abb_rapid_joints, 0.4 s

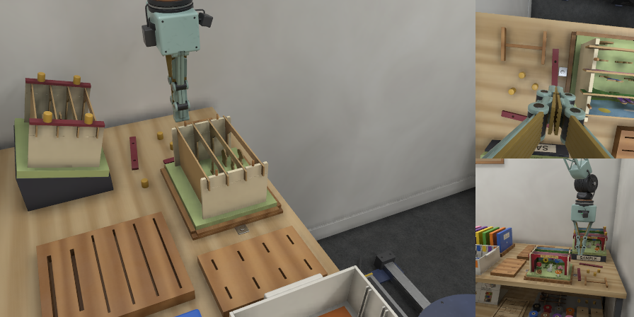R joints 41 56 87 0 38 -39, 691 -580 131, -1 1 -100, 4 100 1, 0. Torso joints 237. Base. Camera 921 273 639, -32 -74 -59, -92 40 1
MoveAbsJ [41.4,55.6,86.8,0.4,38.4,-39.1], vmax, fine, tool0;
g_MoveTo 0.0;
Set_torso [237.0];
Set_base [0.0,0.0,0.0];

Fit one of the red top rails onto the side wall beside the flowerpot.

MoveAbsJ [41.2,59.5,86.8,-0.2,34.0,-44.8], vmax, fine, tool0;
Set_base [0.0,0.1,0.0];
